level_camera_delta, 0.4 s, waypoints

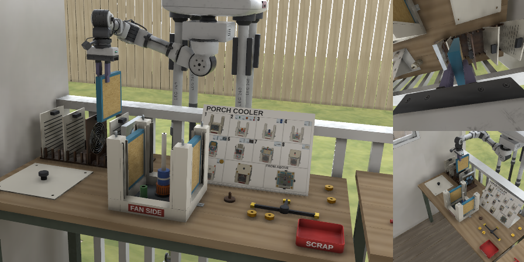R -346 308 1680, 0 100 0, -95 0 30, 22. Base. Camera 658, 1 29 96, 100 -3 0

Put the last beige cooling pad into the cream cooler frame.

R560446450501546500495 B500500500
